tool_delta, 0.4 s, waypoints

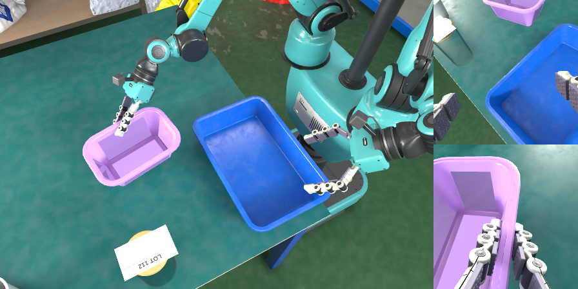R -292 775 545, -49 65 -58, -59 25 77, 14. L 200 624 342, -76 64 10, 15 2 99, 116. Camera 921, 0 85 53, 100 0 0

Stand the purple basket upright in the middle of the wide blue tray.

R496423438526492477486 L500500500500500500500
